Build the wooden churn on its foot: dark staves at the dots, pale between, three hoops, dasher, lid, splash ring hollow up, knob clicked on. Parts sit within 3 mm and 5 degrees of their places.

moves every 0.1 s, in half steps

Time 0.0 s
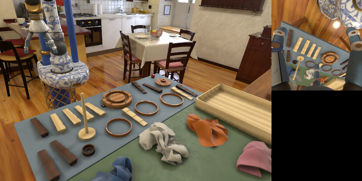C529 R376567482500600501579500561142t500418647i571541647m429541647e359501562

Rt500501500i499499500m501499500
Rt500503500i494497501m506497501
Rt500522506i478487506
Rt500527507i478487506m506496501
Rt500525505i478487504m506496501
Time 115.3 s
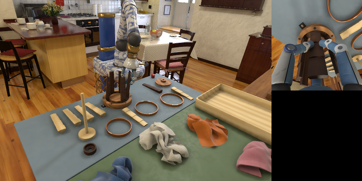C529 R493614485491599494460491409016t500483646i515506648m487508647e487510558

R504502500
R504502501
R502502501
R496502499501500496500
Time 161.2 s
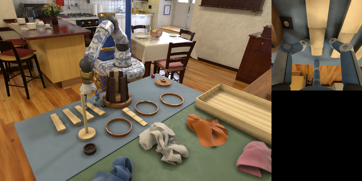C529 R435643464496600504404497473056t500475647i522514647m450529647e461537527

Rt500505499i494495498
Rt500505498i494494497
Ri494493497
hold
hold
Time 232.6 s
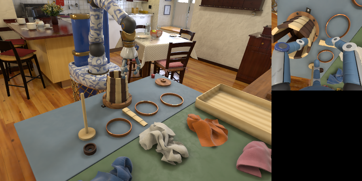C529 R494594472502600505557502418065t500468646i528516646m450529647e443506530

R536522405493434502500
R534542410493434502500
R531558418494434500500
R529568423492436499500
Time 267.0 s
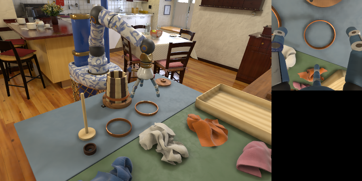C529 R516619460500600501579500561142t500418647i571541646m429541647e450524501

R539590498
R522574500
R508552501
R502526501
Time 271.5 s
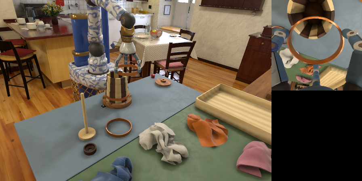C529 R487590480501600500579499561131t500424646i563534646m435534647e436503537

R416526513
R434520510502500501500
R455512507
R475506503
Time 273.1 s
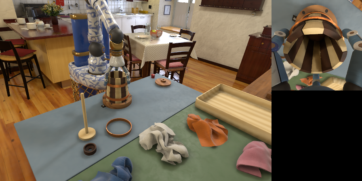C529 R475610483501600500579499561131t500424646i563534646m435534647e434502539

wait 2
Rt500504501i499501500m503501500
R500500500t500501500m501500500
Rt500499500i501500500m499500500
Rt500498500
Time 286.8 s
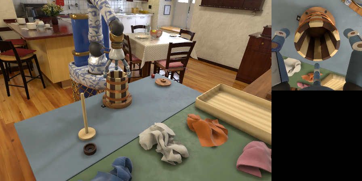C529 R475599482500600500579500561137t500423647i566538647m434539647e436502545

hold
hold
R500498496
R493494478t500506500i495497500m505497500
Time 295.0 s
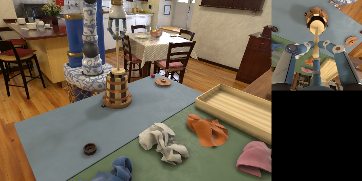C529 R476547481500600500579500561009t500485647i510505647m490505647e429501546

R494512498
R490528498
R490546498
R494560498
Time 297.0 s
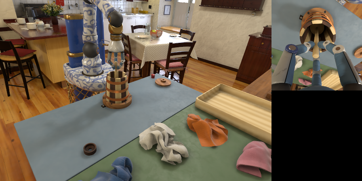C529 R474588481500600500579500561009t500485647i510505647m490505647e429501545

R499506504
R499506502
R500502500
Rt500501500i498500500m502500500
Rt500502500i496500499m504501499
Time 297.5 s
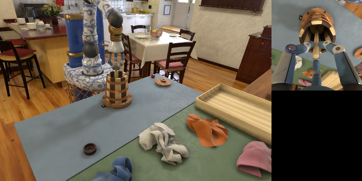C529 R474589482500600500579500561010t500485647i511505647m489505647e429501545

Rt500504500i494500499m506501499
R500502500t500502500i497499499m504500499
Rt500499499i500499499m500499499
Rt500498499
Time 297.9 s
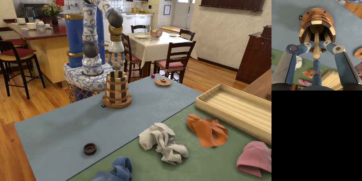C529 R474589482500600500579500561011t500485647i512506648m488506648e429501545

Rt500497499i501500499m499499499
Rt500497500i502501500m498500500
Rt500497500i503501500m498501500
Rt500496500i506503499m495504499
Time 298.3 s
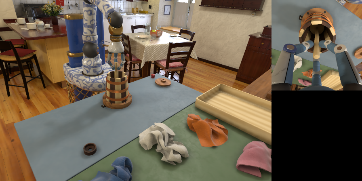C529 R474589482500600500579500561016t500482647i514507647m486506647e429501545

Rt500498500i504503499
hold
Rm499501500
R500486500
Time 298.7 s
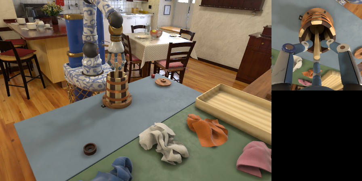C529 R474589482500600500579500561023t500480647i517509646m483509646e429501545

R500464500
R499450502
R500450500
R500464500
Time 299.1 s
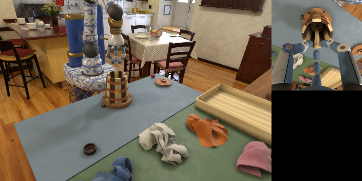C529 R474579482500600500579500561023t500480647i517510646m483509646e430501549

R500484500
hold
hold
R511500521t500497500i503502500m497502500
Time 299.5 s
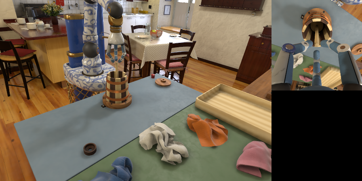C529 R474578482500600500579500561023t500480647i517510646m483509646e430501549

R528500545t500491500i508505500m492505500
R543500567t500486500i512507500m488507500e513504545
R553502580t500483500i515509500m485509500e513506550
R562510585t500483500i516509500m484510500e509506540
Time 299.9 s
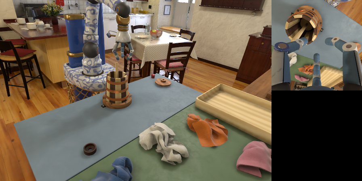C529 R482579495500600500579500561048t500467647i528516646m472516646e432502558

R568518581t500482500i516510500m483510500e504502518
R574528571t500482500i517510500m483510500
R579540562t500482500i517510500m483510500
R578546553t500482500i517510500m484509500
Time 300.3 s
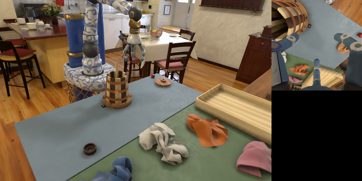C529 R500586512499600500579501561099t500442647i550529647m450529647e432501554

R580548547t500482500i516509500m484509500e498510335
R588548546t500482500i516509500m484509500e528528335
R591554547t500487500i514508499m486508499e564538381
R589554548t500492500e580540423
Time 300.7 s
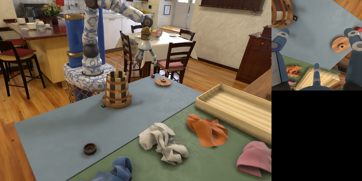C529 R515595521499600500579501561139t500422647i567539647m433539647e439506523

R584554549t500494500i504502500m496502500e587542449
R583554546500500496500t500498499e589544467
R585554547
R585552547t500501500
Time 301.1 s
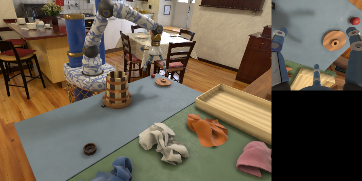C529 R535608533499600500579500561142t500418646i571541647m429541647e458516515

R586552545
R586552545
R582554544
R573562540
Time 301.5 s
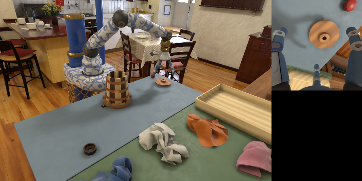C529 R553620544499600500579501561142t500418647i571541647m429541647e478529518

R559566531
R534560517
R512548502
R501528496501500498500
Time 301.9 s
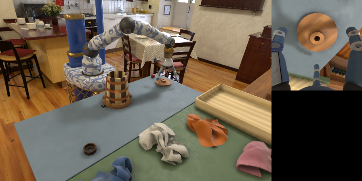C529 R559631547500600500579500561142t500418647i571541647m429541647e487538521

hold
hold
hold
hold
R492512505
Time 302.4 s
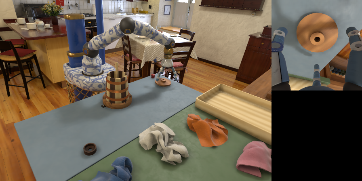C529 R559632547500600500579500561142t500418647i571541647m429541647e488538520

R484526509
R486536508e505512493
R497538503
R500536500
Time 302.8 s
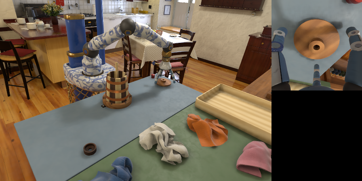C529 R557639548500600500579500561142t500418647i571541647m429541647e489540519

R499530502
R497516501
hold
hold
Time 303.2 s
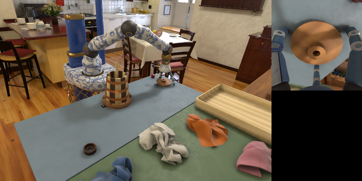C529 R557643548500600500579500561142t500418647i571541647m429541647e490542519

hold
Rt500502499i496498500m504498500
hold
Rt500503500i495497500m505497500
Rt500506501i494496501m506496501
Rt500507501i493496500m507496500
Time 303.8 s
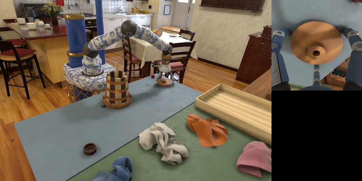C529 R557643548500600500579500561136t500422647i565537647m435537647e490542519

Rt500507500i493496500m507496500
Rt500507500i493496500m507496500
Rt500507500i493496499m507496499
Rt500509500i493496499m507496499
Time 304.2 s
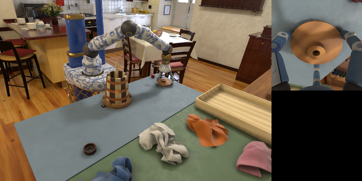C529 R557643548500600500579500561117t500432647i557533647m443533647e490542519

Rt500509500i492496499m508496499
Rt500510499i489495499m511495499
Rt500512500i485493500m515493500
R500494500t500515499i482490500m519490500
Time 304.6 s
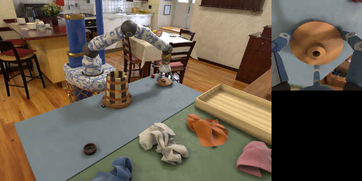C529 R557643548500600500579500561115t500434646i556533645m444533645e490542519

R500474500t500519500i479488501m521488501
R495450496t500523500i479487501
R477428481
R460418466
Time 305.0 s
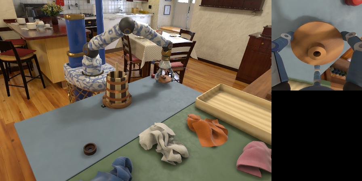C529 R555633547501600500579499561114t500436646i556534646m444534646e485536519

R449416459t500505500i494494501m506494501
R443414457t500509501i489491502m509490502
R442416455t500514500i485487502m513485502e425446484
R442416455t500521499i483485501m516483501e425450489
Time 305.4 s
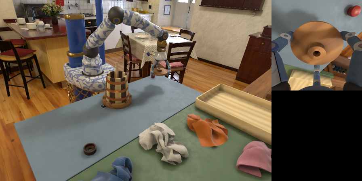C529 R544615538501600500579499561115t500435646i556533646m443533646e470523515

R442416455t500524499m519483500e424452497
R442416455t500527500
R442416455
R444416455
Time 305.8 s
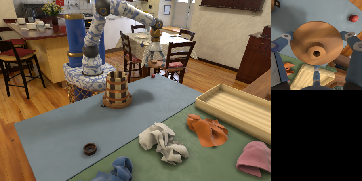C529 R532597528501600500579499561114t500436646i556533646m443532646e453513517

R442416455
R439420452
R432428447
R427440443
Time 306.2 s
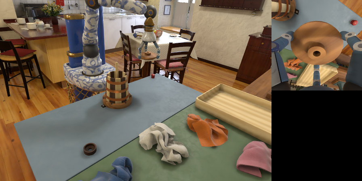C529 R519580517501600500579499561114t500436647i556533646m443532646e437505526

R423456439e452478561
R416470432e469482578
R415486430501500503500
R414496433
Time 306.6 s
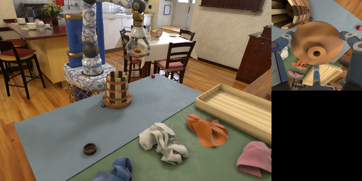C529 R502573503501600501579498561114t500436647i556533646m443532646e431501543

R414498433
R413498431
R415498432
R421500436
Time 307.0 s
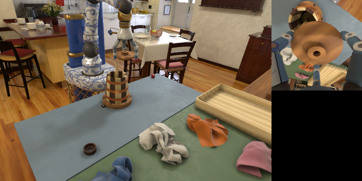C529 R486573490501600501579498561114t500436647i556533646m443532646e433501552

R442508455
R466516472
R487510489
R497502497
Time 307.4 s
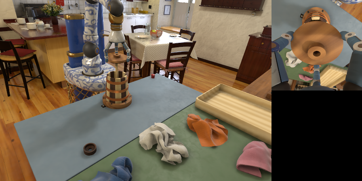C529 R475576482501600501579499561114t500436647i556533646m443532646e432501550

R500500500
hold
R500500500
R498504499497500501500
R496508499
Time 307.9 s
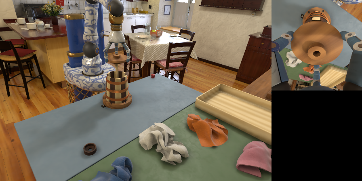C529 R475576481500600500579500561114t500436647i556533646m443532646e432501550

R497508501
R500508500
R500506500
R500508500
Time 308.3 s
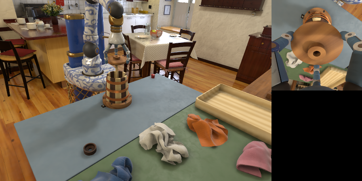C529 R475578481500600500579500561114t500436647i556533646m443532646e432501550

R500508500
R500508500
R498506499
hold
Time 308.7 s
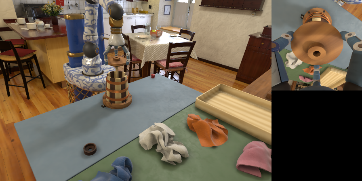C529 R474580482500600500579500561114t500436647i556533646m443532646e432501549

hold
R500502500
R500518500499500502500
R502538501
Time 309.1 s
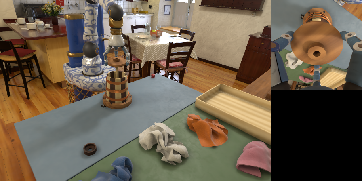C529 R474582482500600499579501561114t500436647i556533646m443532646e431501549

R502552501499500504500
R502556501496500505500
R502550501495500507500
R502536501496500505500
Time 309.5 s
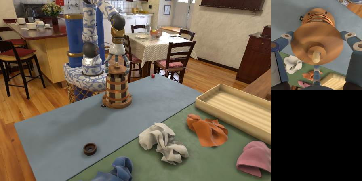C529 R475593482496600498579505561114t500436647i556533646m443532646e429501542

R500520500
hold
hold
hold
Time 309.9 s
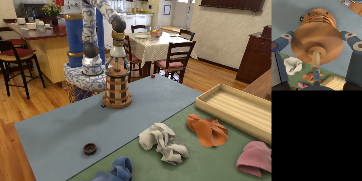C529 R475596482495600497579506561114t500436647i556533646m443532646e429501541

R500502500
R500506500
R502506501
R504504501
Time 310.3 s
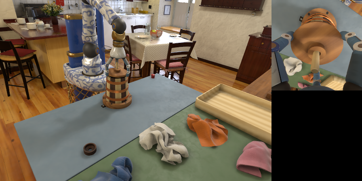C529 R475597482495600497579506561114t500436647i556533646m443532646e428501540

R504502501
R500502500503500499500
R498504499
R498504499501500496500
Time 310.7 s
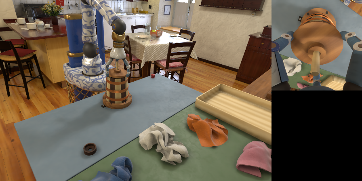C529 R475598482496600498579505561114t500436647i556533646m443532646e428501538

R498504499502500494500
R498506499502500494500
R498506499
R500506500501500498500
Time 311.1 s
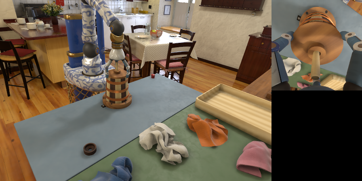C529 R475599482499600499579502561114t500436647i556533646m443532646e428501539

R500504500
hold
R500500500
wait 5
Rt500503500i490491501m503498500
Rt500501500i498499500m501500500
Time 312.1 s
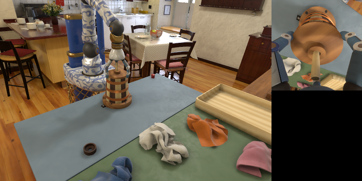C529 R475599482500600499579501561115t500434646i556533646m442533646e428501539

Rt500499500i501500500m499500500
Ri502501500m499500500
Rt500499500i502501500m499501500
Rt500499500i502501500m498501500
Rt500493500i506503500m495503500
Rt500492500i506503500m494504500
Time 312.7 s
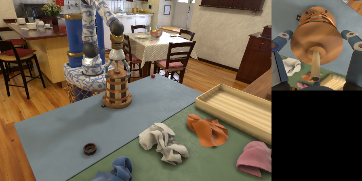C529 R475599482499600499579501561126t500429646i561536646m438535646e428501539

Rt500494500
Rm498501500
Rm500500501
hold
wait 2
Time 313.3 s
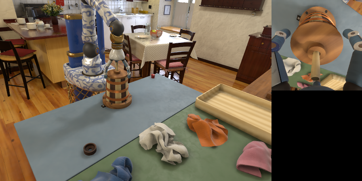C529 R475599482499600499579501561133t500425646i564537646m435537647e428501539

R500494500
R500478500
R500466500
R500466500
